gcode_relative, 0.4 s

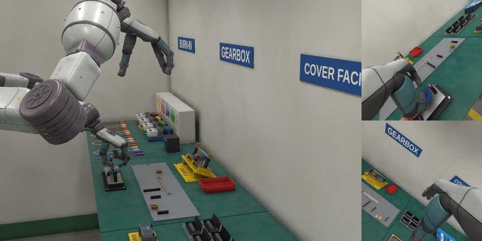R 630 -289 539, 0 0 -100, 100 0 0, 119, tips 21 -14 152, 30 130 154, 6 130 155. L 610 166 85, 2 -5 -100, -91 42 -4, 9, tips 24 -36 133, 26 -77 136, 9 -55 82. Base. Camera 266 -1655 691, 32 92 -22, 94 -34 -2

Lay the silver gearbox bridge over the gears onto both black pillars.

T2 G91 G1 X65.8 Y-34.0 Z6.0 A-0.1 B0.9 C7.9 S12.0
T2 M100 (thumb) -0.1 -1.3 -0.1
T2 M100 (index) -0.1 -0.9 0.0
T2 M100 (middle) 0.0 0.6 6.0
